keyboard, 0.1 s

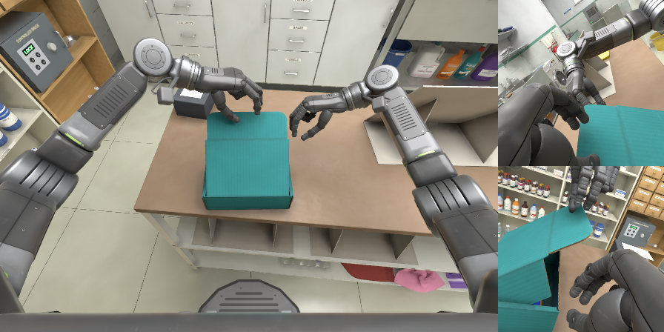R 141 480 441, -41 87 -28, -90 -32 30, 12, tips 15 33 124, 24 61 125, 6 60 125, -10 40 66, -21 39 60. L -8 390 425, 43 90 -3, -89 42 -16, 39, tips 15 -20 125, 23 -74 125, 6 -74 125, -10 -40 66, -21 -39 60. Base. Head 0 55. Camera 1454, 0 82 57, 100 0 0

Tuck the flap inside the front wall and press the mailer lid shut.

R> d4 r3 s18 i3 q1 l2 x1 thumb 0 -3 1 index 0 1 2 middle 0 2 1 L> f5 w3
